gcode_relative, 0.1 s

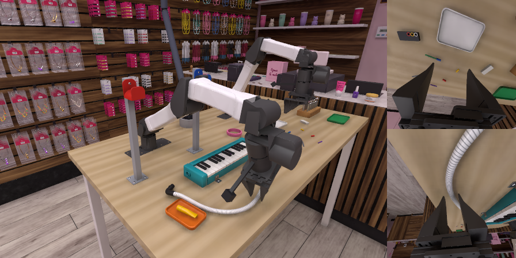R 555 -291 843, -1 41 -91, -100 -6 -2, 30. L 396 297 925, 0 2 -100, 0 100 2, 75. Camera 770 -773 1252, -64 67 -39, 72 69 0

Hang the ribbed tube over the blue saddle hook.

T1 G91 G1 X0.5 Y0.0 Z-2.0 A0.0 B0.2 C0.0 S29.6
